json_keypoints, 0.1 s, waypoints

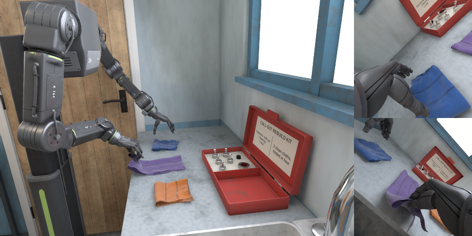R 232 27 64, 18 1 -98, 98 5 18, 0, tips 12 39 105, 18 49 106, 2 48 106, -10 40 102, -23 75 92. L 368 277 81, 0 0 -100, -100 -1 0, 81, tips 12 10 103, 18 -89 104, 3 -89 105, -11 -90 102, -23 -87 86. Base. Camera 348 -926 514, 8 96 -28, 99 -9 -5
{"right": {"points": [210.7, 25.4, 181.8, 222.4, 26.2, 61.9, 242.1, 27.3, 65.5], "thumb": [11.6, 39.0, 104.7], "index": [17.5, 48.7, 106.0], "middle": [2.5, 47.7, 105.9], "ring": [-10.4, 40.2, 102.4], "little": [-23.5, 74.5, 91.9]}, "left": {"points": [368.1, 277.8, 201.5, 318.1, 276.9, 81.4, 418.7, 277.6, 81.6], "thumb": [12.5, 10.5, 102.8], "index": [17.6, -89.3, 104.1], "middle": [3.2, -89.3, 105.2], "ring": [-10.6, -90.1, 102.1], "little": [-23.3, -87.0, 86.2]}, "base": [0.0, 0.0, 0.000]}

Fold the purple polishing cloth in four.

{"right": {"points": [232.9, 27.5, 195.7, 235.4, 27.6, 75.3, 255.3, 29.1, 77.3], "thumb": [14.7, 60.7, 94.9], "index": [16.7, 35.6, 100.6], "middle": [3.9, 40.2, 102.8], "ring": [-10.5, 41.1, 102.4], "little": [-23.2, 74.9, 92.1]}, "left": {"points": [368.6, 277.6, 201.3, 318.5, 276.8, 81.3, 419.1, 277.4, 81.4], "thumb": [12.5, 10.6, 102.8], "index": [17.5, -89.4, 103.8], "middle": [3.3, -89.5, 105.1], "ring": [-10.5, -89.9, 102.5], "little": [-23.4, -88.4, 85.9]}, "base": [0.5, 0.0, 0.000]}
